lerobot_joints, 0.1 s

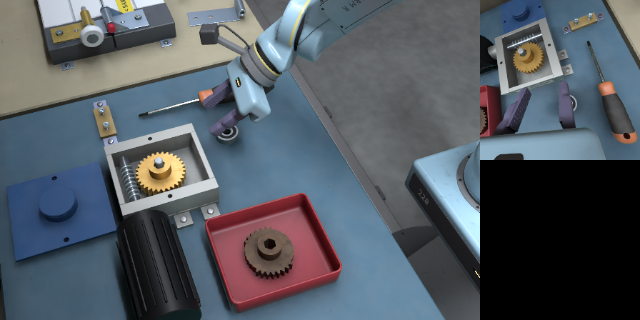R joints -5 27 -45 127 104 45 42, 529 -220 87, 74 -10 -66, -13 -99 0, 48. Torso joints 439. Camera 695 354 698, -22 -58 -78, -94 35 0
{"j1.pos": -5.0, "j2.pos": 26.7, "j3.pos": -45.5, "j4.pos": 127.4, "j5.pos": 104.2, "j6.pos": 44.7, "j7.pos": 41.9, "grip.pos": 67, "t1.pos": 438.7}

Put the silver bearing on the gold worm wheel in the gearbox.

{"j1.pos": 2.6, "j2.pos": 27.3, "j3.pos": -44.1, "j4.pos": 130.4, "j5.pos": 96.9, "j6.pos": 54.5, "j7.pos": 32.0, "grip.pos": 67, "t1.pos": 438.7}
